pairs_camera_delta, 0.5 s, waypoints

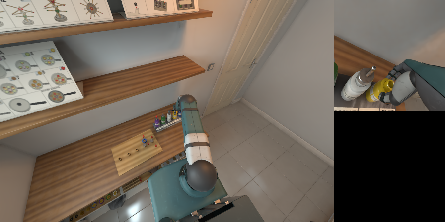R 86 13 1203, 0 65 76, -3 -76 65, 38, tips 15 20 124, 21 73 125, 4 74 125. Base. Camera 1059, 0 -65 -76

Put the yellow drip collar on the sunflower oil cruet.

position x=+0 y=-1 z=-2 rotation rx=+0.2 ry=-0.3 rz=-0.5 grip=+16 thumb thumb_x=+0 thumb_y=-10 thumb_z=+0 index index_x=+0 index_y=+10 index_z=+0 middle middle_x=+0 middle_y=+9 middle_z=+0 | base forward=+0 left=+0 turn_left=+0.0
